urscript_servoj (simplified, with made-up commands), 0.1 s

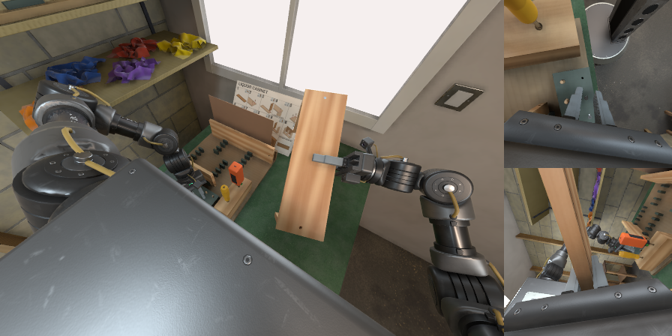R joints 44 16 -35 96 -68 26 110, 445 52 392, -32 95 0, 39 13 -91, 15. L joints 59 79 -108 120 -44 -9 9, 241 404 81, -11 -30 -95, -93 36 -1, 22. Torso joints 876. Base. Head 34 55. Camera 111 40 761, 47 32 -82, 56 -83 0
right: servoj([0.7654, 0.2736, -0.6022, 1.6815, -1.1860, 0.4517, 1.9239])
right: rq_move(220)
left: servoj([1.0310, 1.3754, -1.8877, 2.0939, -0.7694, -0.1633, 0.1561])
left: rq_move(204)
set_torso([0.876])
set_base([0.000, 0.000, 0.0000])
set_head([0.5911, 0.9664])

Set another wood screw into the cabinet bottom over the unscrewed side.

right: servoj([0.7387, 0.2732, -0.6145, 1.6379, -1.2002, 0.4599, 1.9952])
right: rq_move(255)
left: servoj([1.0300, 1.3766, -1.8882, 2.0945, -0.7677, -0.1640, 0.1546])
set_base([0.000, 0.000, 0.0001])
